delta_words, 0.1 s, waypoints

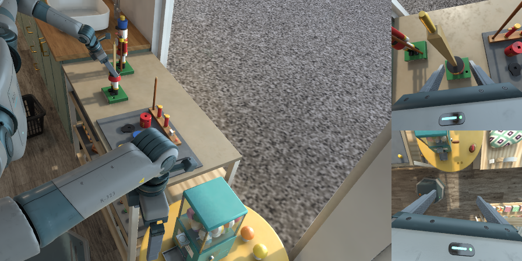R -8 685 398, 0 100 0, 33 0 -94, 128. L -290 988 1483, 42 87 26, 52 1 -85, 79. Base. Camera 1168, 11 67 74, 99 -16 0

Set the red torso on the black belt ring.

R near 1 tipaway 0 L near 85 tipaway 0 B500499500
